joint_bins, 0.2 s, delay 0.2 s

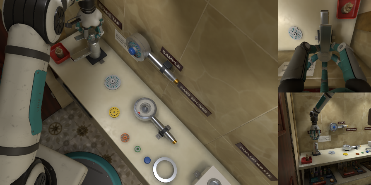R joints -16 58 71 0 50 6, 692 187 192, 0 0 -100, 98 18 0, 38, tips 0 -26 146, 25 -8 146, 16 22 147, -16 22 147, -25 -9 146. Torso joints 855. Camera 140 -204 1073, 39 8 -92, 41 -91 10

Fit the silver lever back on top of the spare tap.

128 127 129 128 126 127 37 128 128 128 128 128 128 128 128 128 128 128 128 128 128 128 128
